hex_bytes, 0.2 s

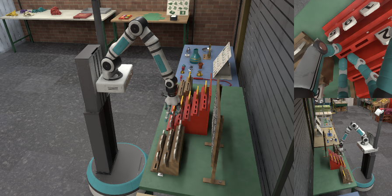R 144 1008 1380, 8 100 -2, 97 -8 -23, 19, tips 0 -18 147, 112 -37 129, 10 14 146, -10 14 147, -112 -36 129. Base. Camera 1144, -2 54 84, 100 5 0

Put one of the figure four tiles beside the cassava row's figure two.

5DA7228657F47FF7FFE09800800800800800800800800800800800800800800800800800800
